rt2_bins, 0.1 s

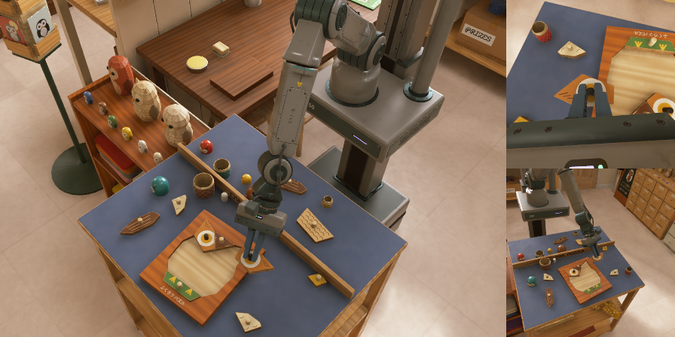R 681 205 100, 56 25 -79, 40 -92 0, 11. Camera 1076 624 1144, -43 -45 -78, -73 68 1

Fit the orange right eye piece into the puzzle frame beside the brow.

0 129 119 127 128 128 148 255
